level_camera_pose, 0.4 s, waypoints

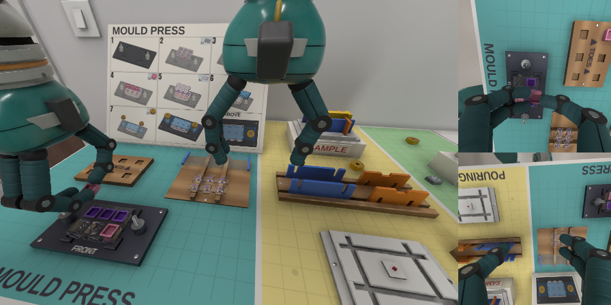R 39 124 182, 0 100 0, -99 0 14, 79, tips 0 -49 145, 12 47 147, -12 47 147. L -197 182 169, -1 100 1, 15 -1 99, 11, tips 0 16 129, 12 -13 131, -12 -13 130. Base. Head -12 34. Camera 242, 0 57 82, 100 0 0
R510531296500600500401500514079t500500500i500500500m500500500 L451546292499600501515499599011t500500500i500500500m500500500 B500500500 E500500

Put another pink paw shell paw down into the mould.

L453552284499600500516500599000t500496498i500504499m500505498
